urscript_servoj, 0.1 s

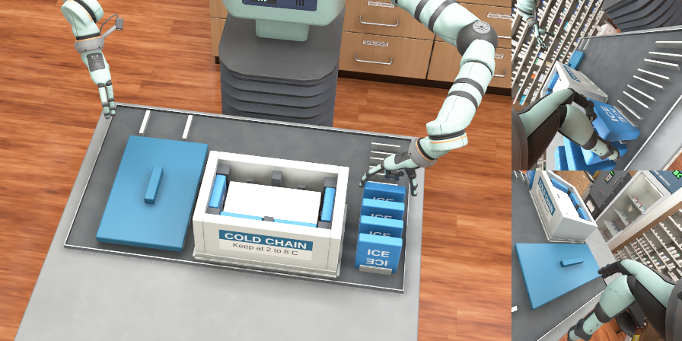R joints 62 103 -54 117 114 -56 23, 454 -347 202, 0 0 -100, 90 43 0, 81, tips 13 -16 101, 17 93 103, 3 95 103. L joints 67 69 -59 74 144 -88 -61, 541 323 108, 17 6 -98, 11 99 8, 62, tips 9 4 105, 16 -29 61, 4 -112 99. Torso joints 278. Base. Camera 1768 199 1579, -64 -10 -76, -15 99 0
servoj([1.0790, 1.7966, -0.9431, 2.0357, 1.9848, -0.9772, 0.3988]) # right
rq_move(0) # right
set_thumb([0.013, -0.016, 0.101]) # right
set_index([0.017, 0.093, 0.103]) # right
set_middle([0.003, 0.095, 0.103]) # right
servoj([1.1608, 1.2038, -1.0257, 1.2860, 2.5182, -1.5314, -1.0636]) # left
rq_move(59) # left
set_thumb([0.009, 0.004, 0.105]) # left
set_index([0.016, -0.029, 0.061]) # left
set_middle([0.004, -0.112, 0.099]) # left
set_torso([0.278])
set_base([0.000, 0.000, 0.0000])

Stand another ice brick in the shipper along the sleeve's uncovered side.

servoj([1.0798, 1.7956, -0.9430, 2.0360, 1.9839, -0.9786, 0.4009]) # right
set_index([0.017, 0.094, 0.101]) # right
set_middle([0.004, 0.095, 0.103]) # right
servoj([1.1606, 1.2037, -1.0255, 1.2845, 2.5189, -1.5322, -1.0646]) # left
rq_move(125) # left
set_thumb([0.012, -0.013, 0.107]) # left
set_middle([0.003, -0.101, 0.105]) # left
set_base([0.000, 0.000, -0.0001])
